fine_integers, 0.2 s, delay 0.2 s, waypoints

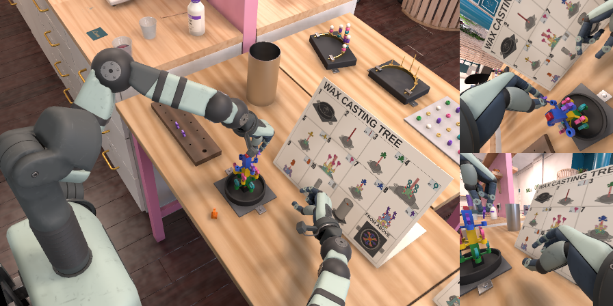R 618 20 76, -16 84 -52, 86 37 34, 16, tips 13 19 104, 13 59 105, 6 37 62, -9 34 55. L 574 156 161, -7 7 -100, -100 -4 6, 0, tips 12 -34 105, 13 -47 106, 6 -37 55, -8 -35 49. Base. Camera 65 -477 1093, 36 54 -76, 84 -54 1
61792,1999,7592,-10821,-20398,-10136,1599,1260,1944,10418,1278,5928,10529,561,3678,6200,-870,3387,5501,57448,15631,16079,-22576,21698,1531,0,1248,-3358,10499,1343,-4661,10601,554,-3722,5459,-808,-3494,4856,0,0,0

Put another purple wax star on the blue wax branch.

61799,2014,7577,-10991,-20341,-10080,1575,1271,1928,10420,1275,5917,10525,559,3692,6206,-868,3375,5460,57462,15748,16084,-22572,21695,1537,0,1342,-4109,10173,1480,-3826,10330,554,-3672,5476,-806,-3447,4915,31,-44,5
